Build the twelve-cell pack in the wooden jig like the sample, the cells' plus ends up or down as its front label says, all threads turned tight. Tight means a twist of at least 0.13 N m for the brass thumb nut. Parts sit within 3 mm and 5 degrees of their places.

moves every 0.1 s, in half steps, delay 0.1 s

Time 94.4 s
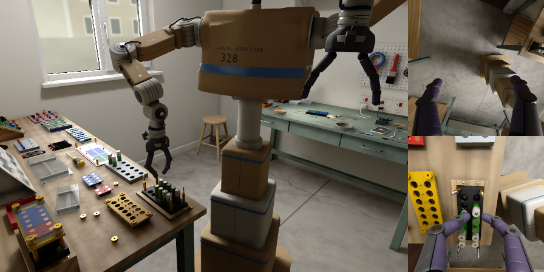C522 R460618460500600500573500569020t500481646i500518647e430520492 L579535396500600500410500543126t500575646i500426647e628460417

R434478556501524498500
R421492566501528498500
R420498568500528500500
R422498569502528501500
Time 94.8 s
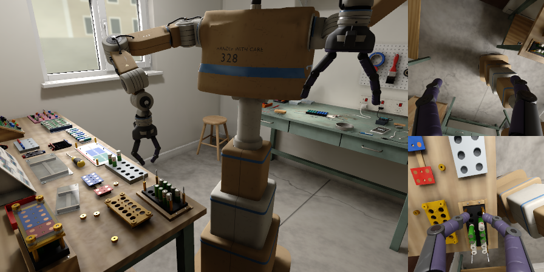C522 R445614472501600500584499555023t500480646i500519647e420515506 L579535396500600500410500543126t500575646i500426647e629460417

R420498571502528501500
R423498567500528500500
R423498567500528500500
R419498569499530502500
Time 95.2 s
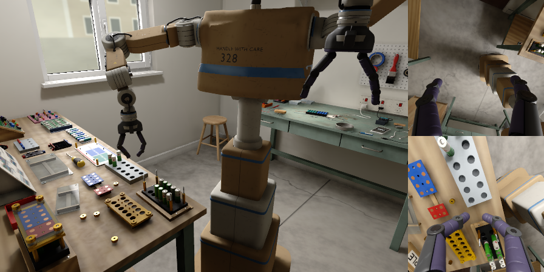C522 R428614486501600500593499536023t500480646i500519647e413512525 L579535396500600500410500543126t500575646i500426647e628460417

R420498568499528502500
R420496568500528500500e499482558
R424498565502528501500
R433510557501526503500
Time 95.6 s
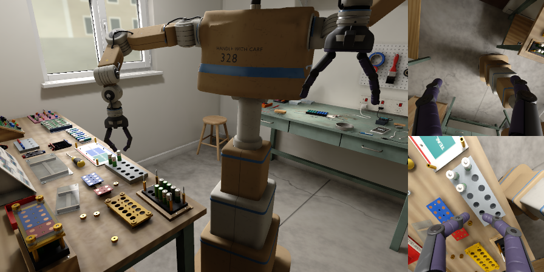C522 R410614501501600500599499515023t500480646i500519647e412509541 L579535396500600500410500543126t500575646i500426647e628460417

R450526546499520502500
R470534529
R490534513500504500500
R501522503
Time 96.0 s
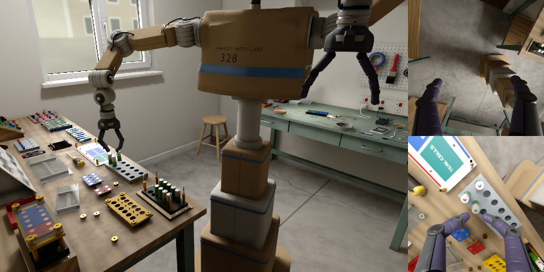C522 R400620509501600500600499503023t500480646i500519647e413510546 L579535396500600500410500543126t500575646i500426647e628460417

R502506501
hold
hold
hold
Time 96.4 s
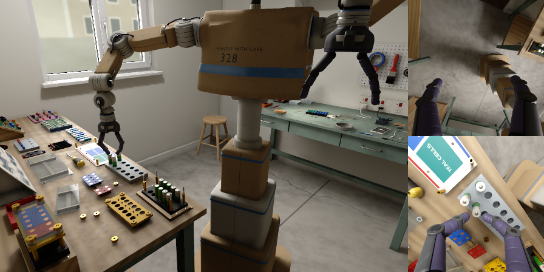C522 R400623509501600500600499503023t500480646i500519647e413512544 L579535396500600500410500543126t500575646i500426647e628460417

hold
R504496498
R505494496
hold
hold
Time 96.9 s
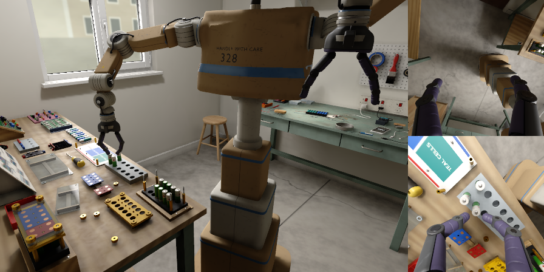C522 R400622508501600500600499503023t500480646i500519647e413512544 L579535396500600500410500543126t500575646i500426647e628460417

hold
R503510502
R503522502
R503526502
R502520501
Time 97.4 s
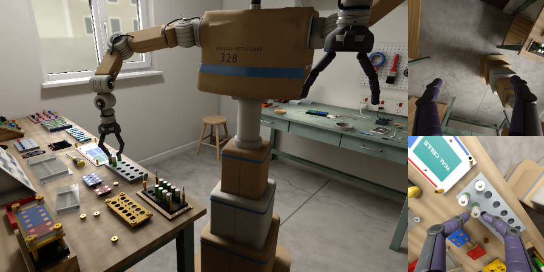C522 R400625509501600500600499503023t500480646i500519647e413513542 L579535396500600500410500543126t500575646i500426647e628460417

R502512501
hold
hold
hold
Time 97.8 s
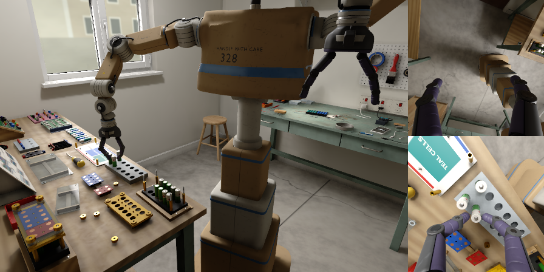C522 R400628509501600500600499503023t500480646i500519647e413515541 L579535396500600500410500543126t500575646i500426647e628460417

hold
R503498499500498500500t500504500i500495500
hold
Rt500504500i500495500
R503496502t500504500i500495500
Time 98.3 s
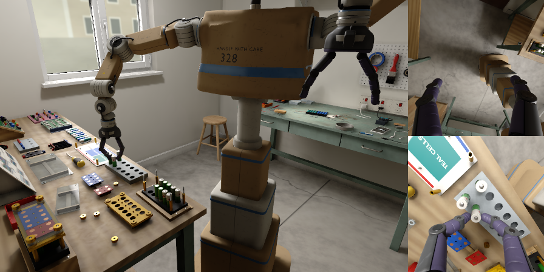C522 R400629508501600500600499504017t500483646i500517647e413515540 L579535396500600500410500543126t500575646i500426647e628460417

R503496502501502503500t500503499i500495498
R502492501t500509496i500486494
R502474501500500500500t500514493i500478489
R502448501t500515493i500477489
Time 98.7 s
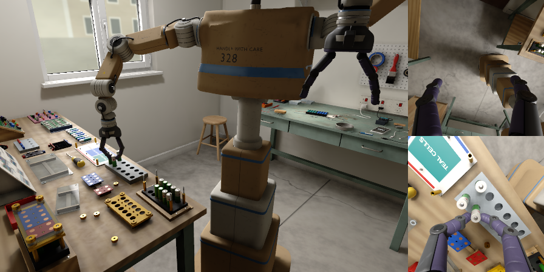C522 R400628509500600500600500503014t500484646i500515647e413515541 L579535396500600500410500543126t500575646i500426647e628460417

R503418502t500515494i500477489
R506400499500498500500t500515494
R521402482500488500500
R539418463501476498500
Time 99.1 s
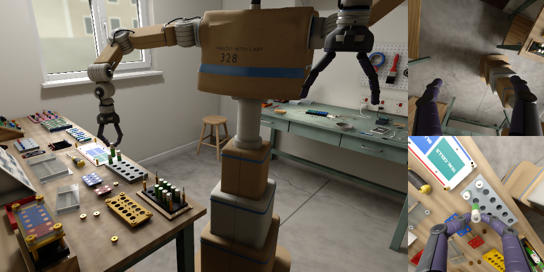C522 R401610508500600499600500505012t500485645i500514646e413508549 L579535396500600500410500543126t500575646i500426647e628460417

R557452443501462498500
R572480427500450500500e490496433
R579494422502444501500
R578496424500446500500
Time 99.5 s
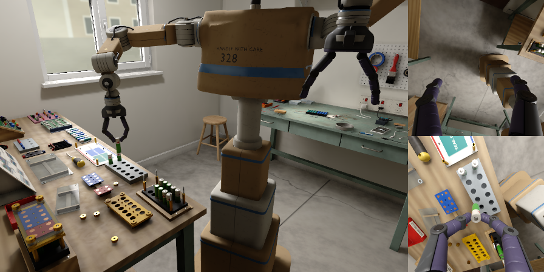C522 R414602495500600500594501535012t500485645i500514646e412505543 L579535396500600500410500543126t500575646i500426647e628460417

R578498424501446498500
R579498422501446498500
R579496422500446500500
R578496424498446499500
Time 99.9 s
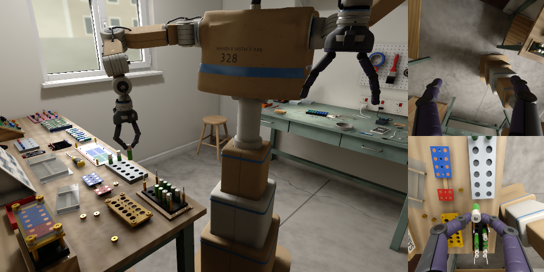C522 R430602478500600501572500569012t500485645i500514646e413506523 L579535396500600500410500543126t500575646i500426647e628460417

R578496424498446499500e536498397
R577498426498446499500e544500400
R574500426500444500500
R567504434500446500500
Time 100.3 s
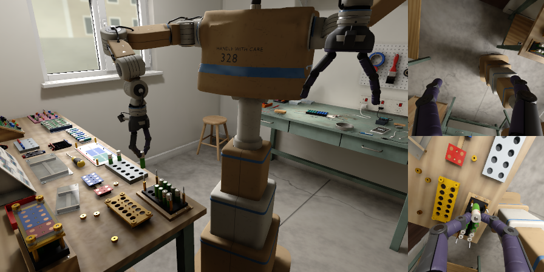C522 R447602461500600500538500592012t500485645i500514646e420507502 L579535396500600500410500543126t500575646i500426647e628460417

R546516456498466499500
R523526482
R508520495
hold
